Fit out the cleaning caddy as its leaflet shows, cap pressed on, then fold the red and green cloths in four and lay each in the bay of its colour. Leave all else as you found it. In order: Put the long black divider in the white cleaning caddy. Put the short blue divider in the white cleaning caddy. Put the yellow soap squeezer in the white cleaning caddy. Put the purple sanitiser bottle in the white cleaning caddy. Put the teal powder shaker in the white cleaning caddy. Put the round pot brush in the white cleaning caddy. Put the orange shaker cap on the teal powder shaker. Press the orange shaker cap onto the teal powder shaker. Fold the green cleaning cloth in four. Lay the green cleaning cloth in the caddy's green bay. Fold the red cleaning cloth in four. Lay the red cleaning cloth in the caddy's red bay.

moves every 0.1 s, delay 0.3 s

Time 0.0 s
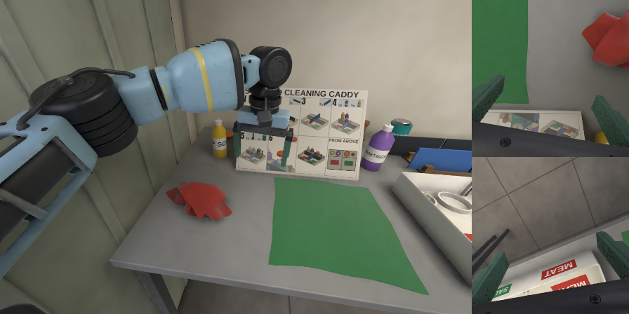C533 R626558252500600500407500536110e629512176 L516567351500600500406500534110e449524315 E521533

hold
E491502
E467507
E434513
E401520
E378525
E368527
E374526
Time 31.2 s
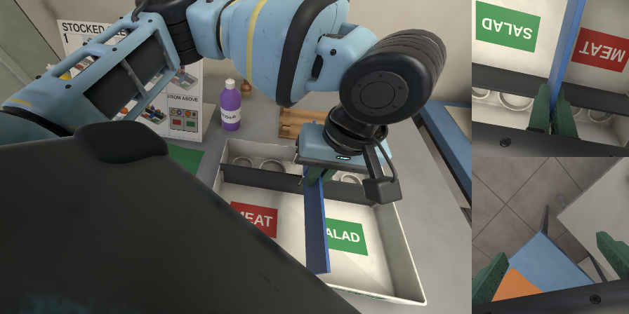C554 R631550217500600500424500565110e606504144 L539581293499600500402499517005e477530339 E540554

L499505499501499500500
L499505500
L499505500
L499504499
L499503498
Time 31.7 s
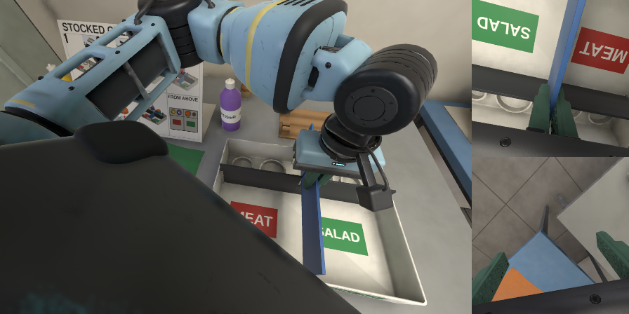C554 R631550217500600500424500565110e606504144 L538584293499600502401499517005e478531339 E540554

L499502496
L499502496
L500503497499501500500
L500504498
L500505500498500501500
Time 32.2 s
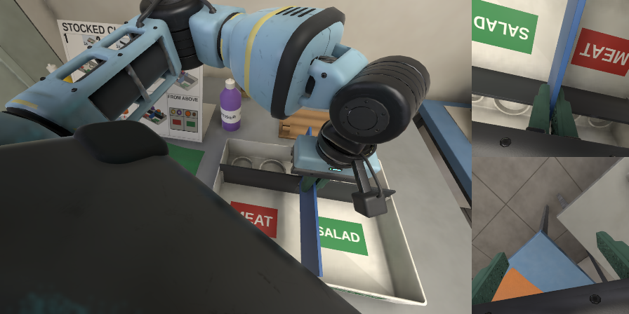C554 R631550217500600500424500565110e606504144 L538586292499600503401499516005e478532339 E540554

L500505500
L500505501
L500505501499500500500
L500505500
L500505500
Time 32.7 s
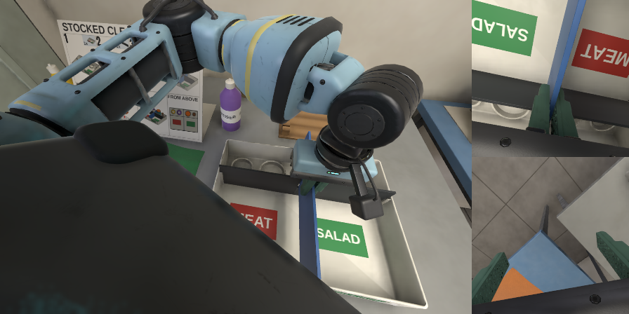C554 R631550217500600500424500565110e606504144 L538589292499600500402499517005e478534339 E540554

L500505500
L500505500
L500506500
L500500500
hold
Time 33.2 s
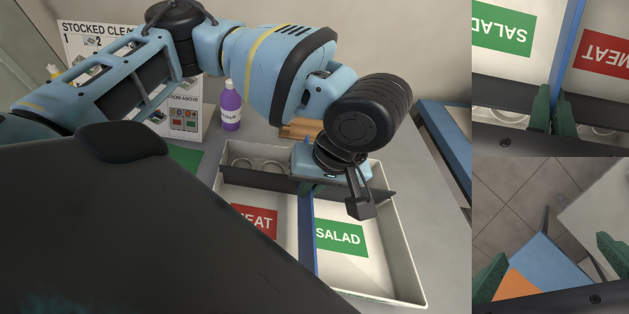C554 R631550217500600500424500565110e606504144 L538591292499600500402499517005e478536339 E540554

hold
L500500500
hold
hold
hold
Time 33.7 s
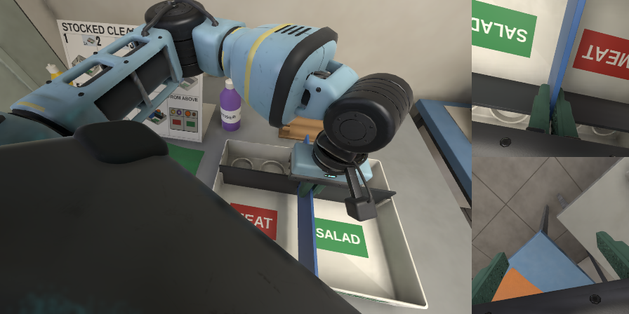C554 R631550217500600500424500565110e606504144 L538591292499600500402499517005e478536339 E540554

L499499500
L498498500
L498498501
L497499501
L497502500
L498504500
L499505500
